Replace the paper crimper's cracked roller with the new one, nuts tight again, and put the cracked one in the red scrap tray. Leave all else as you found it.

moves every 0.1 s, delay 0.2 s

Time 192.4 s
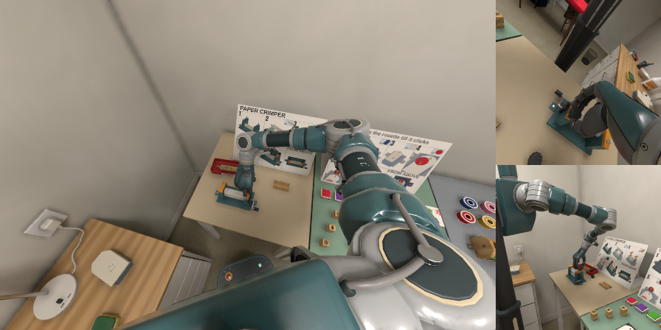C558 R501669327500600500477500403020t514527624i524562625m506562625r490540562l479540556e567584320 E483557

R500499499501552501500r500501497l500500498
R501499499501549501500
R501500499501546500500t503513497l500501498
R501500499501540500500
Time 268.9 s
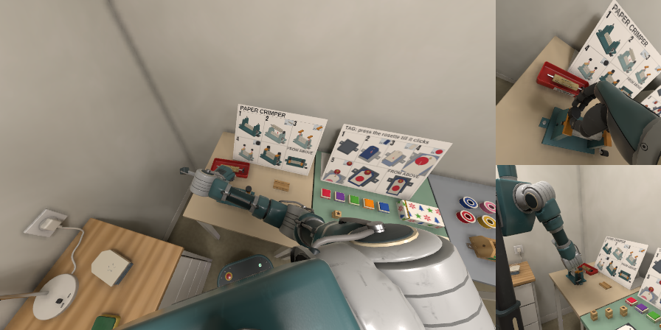C558 R473669335500600500544500590021t514528624i525564625m505564625r490543556l478542551e539631280 E483557

R499499498500501499500t500497500i499502500m500502500
Rt500495500i500506500m500507500r500499501l500499501
Rt501497501i499507500m500506500r500500503l500500503
Rt502498501i499505500m501503500r500499504l500499504
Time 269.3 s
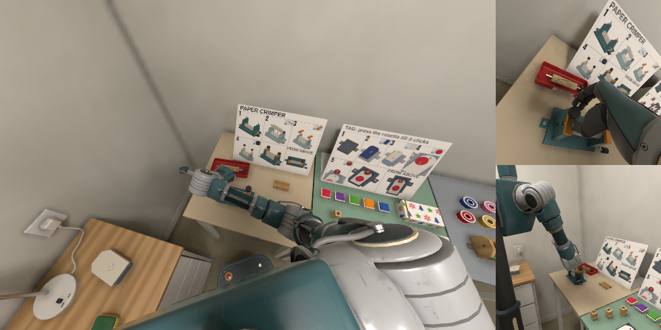C558 R472669335500600500546500589027t512525624i525567626m505567626r490543556l478542551e537631279 E483557

Ri499501500
R500495500t501496500i500503500m501504500r500497504l501497504
R500485499r500498504l501498503
R501474497502496501500l501499503
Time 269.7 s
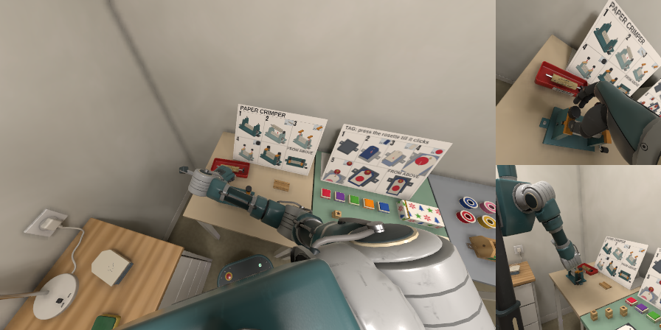C558 R472669335500600500546500589035t514522625i524573626m506571626r490542561l478540555e537631279 E483557

R503464493504490503500t501493500i500506500m500507500r500500502e518497507
R507461489509481505500t501491500i500509500m500509500r500500502e537496506
R512462484514472507500e556493503
R515467480518466507500l500500501e570488498
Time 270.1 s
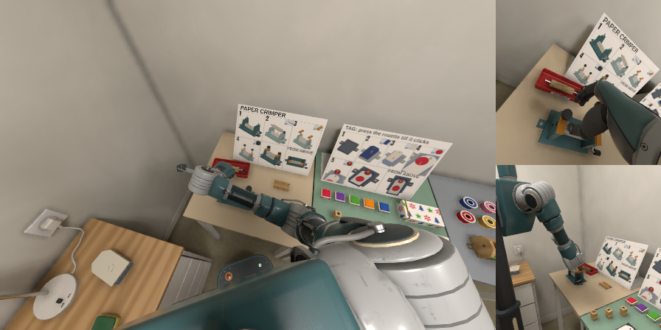C558 R473658334497600504538498592048t515515625i524579626m507579626r490540565l479539559e540631281 E483557

R515471478520464505500e576480497
R514476478522464503500t500499500e575471497
R514480478523465502500e573464496
R514482478525466500500e569459494
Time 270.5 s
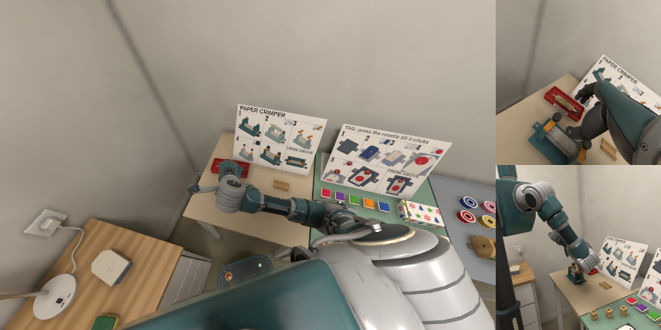C558 R478644328483595525495474596059t515510625i524584626m507584626r490540566l478539560e565626281 E483557

R514484478526466498500
R512488479524470497500
R510494483520477497500
R505498488514485498500
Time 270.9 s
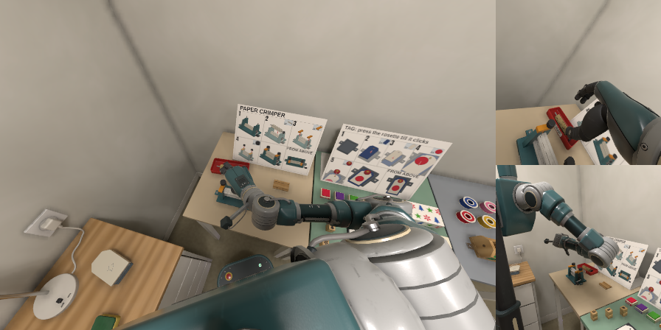C558 R483637322470585543459448575060t515509625i524584626m507584626r490540566l478539560e591611279 E483557

R502500494507492499500
hold
hold
hold
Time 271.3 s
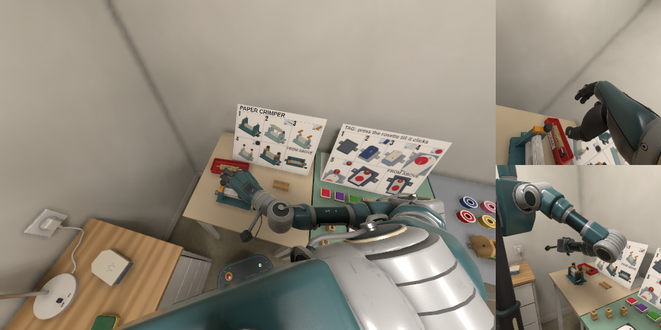C557 R485635317461576552441436550060t515509625i524584626m507584626r490540566l478539560e600603277 E483557

hold
hold
R499499499
hold
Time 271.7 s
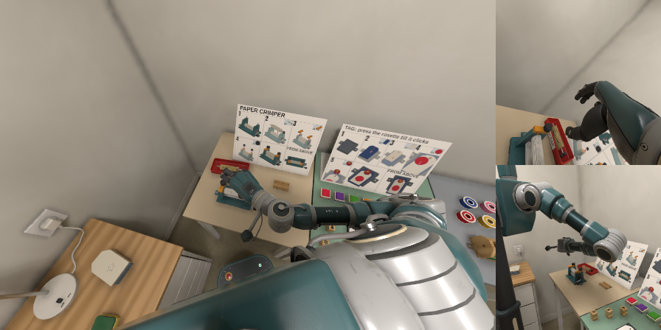C558 R485636317461576552442436550060t515509625i524584626m507584626r490540566l478539560e601602276 E483557

hold
hold
hold
hold
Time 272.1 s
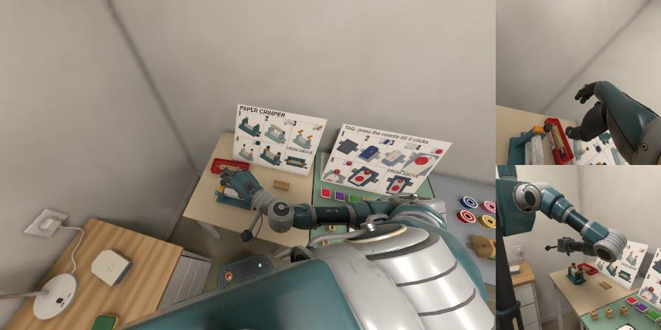C558 R485635317461576552442436550060t515509625i524584626m507584626r490540566l478539560e601602277 E483557

done
